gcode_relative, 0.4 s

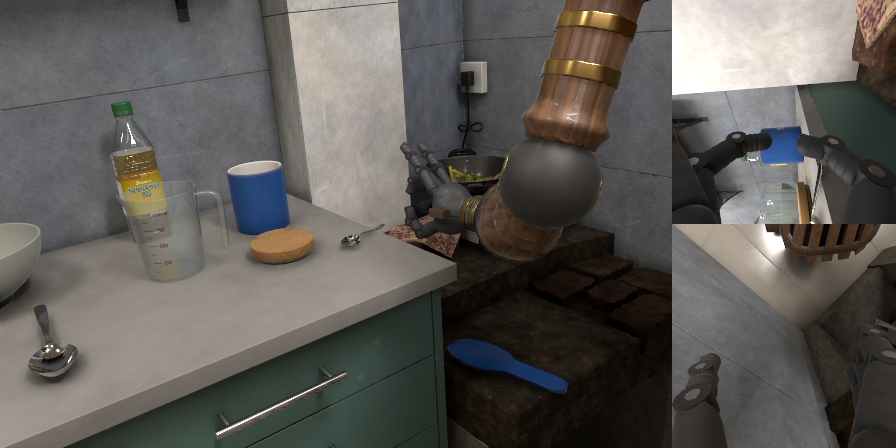R 339 -168 27, 0 0 -100, 0 100 0, 126, tips 0 -75 145, 23 74 147, 0 74 147, -23 74 147. L 422 539 280, 60 80 0, -13 9 -99, 22, tips 0 21 129, 23 -103 129, 0 -19 130, -23 -102 129. Camera -601 413 613, 91 24 -34, 22 -97 -11

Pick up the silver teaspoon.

T2 G91 G1 X-22.8 Y7.8 Z-21.9 A-5.7 B-3.0 C15.4 S21.8
